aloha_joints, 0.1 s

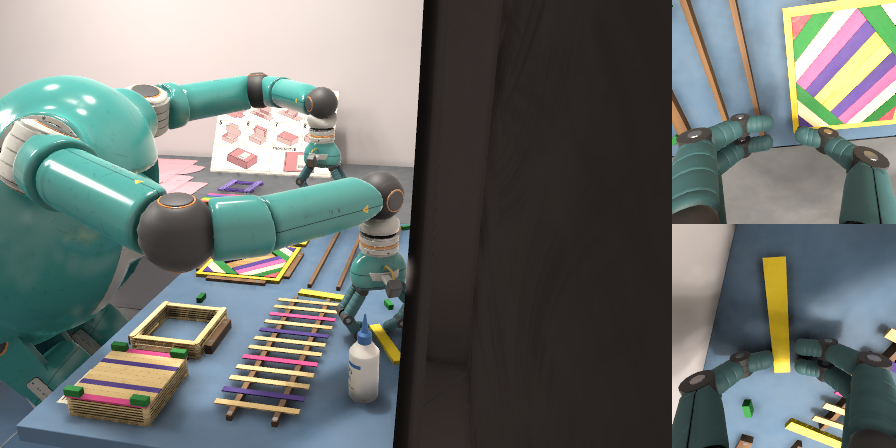R joints 89 62 -58 81 82 -90 -159, 594 -275 803, 1 1 -100, -96 -28 -1, 20, tips 0 -19 129, 12 18 131, -12 18 131. L joints 102 72 -68 108 -86 89 -141, 497 213 873, 0 0 -100, -93 36 0, 20, tips 0 20 130, 12 -18 131, -12 -18 131. Torso joints 386. Base. Camera 522 -1040 1272, 1 94 -34, 100 -1 0
[1.780, 1.256, -1.192, 1.888, -1.501, 1.557, -2.465, 0.16, 0.000, 0.020, 0.130, 0.012, -0.018, 0.131, -0.012, -0.018, 0.131, 1.557, 1.086, -1.005, 1.411, 1.433, -1.564, -2.770, 0.16, 0.000, -0.019, 0.129, 0.012, 0.018, 0.131, -0.012, 0.018, 0.131, 0.386, 0.000, 0.000, 0.000]

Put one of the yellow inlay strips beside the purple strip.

[1.780, 1.256, -1.192, 1.888, -1.501, 1.557, -2.465, 0.16, 0.000, 0.019, 0.130, 0.012, -0.017, 0.131, -0.012, -0.018, 0.131, 1.554, 1.087, -1.006, 1.412, 1.431, -1.561, -2.770, 0.16, 0.000, -0.019, 0.129, 0.012, 0.017, 0.131, -0.012, 0.018, 0.131, 0.386, 0.000, 0.000, 0.000]
